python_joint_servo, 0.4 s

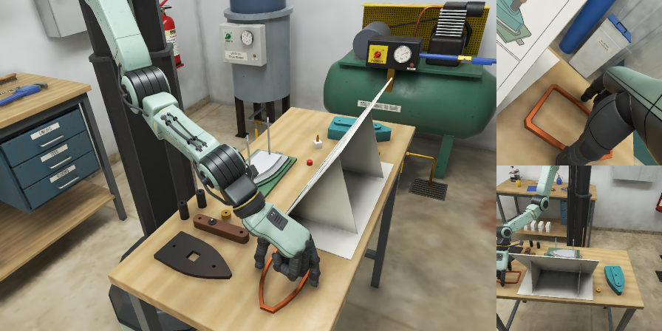R joints -33 27 59 17 -53 -36, 601 414 837, 6 -3 -100, 48 88 0, 70, tips 20 -5 149, 19 116 150, 8 52 90, -13 48 80. Torso joints 758. Base. Camera 1120 352 1433, -84 0 -54, 5 100 -7
arm.servo_j([-0.579, 0.470, 1.036, 0.300, -0.919, -0.622])
arm.gripper.move(0.070)
arm.move_thumb(0.020, -0.005, 0.149)
arm.move_index(0.019, 0.116, 0.150)
arm.move_middle(0.008, 0.052, 0.090)
arm.move_ring(-0.013, 0.048, 0.080)
torso.move(0.758)
base.move(0.000, 0.000, 0.000)

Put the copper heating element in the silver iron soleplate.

arm.servo_j([-0.579, 0.470, 1.031, 0.299, -0.913, -0.624])
arm.gripper.move(0.060)
arm.move_thumb(0.020, 0.003, 0.149)
arm.move_index(0.019, 0.108, 0.150)
arm.move_middle(0.008, 0.053, 0.090)
arm.move_ring(-0.013, 0.048, 0.079)
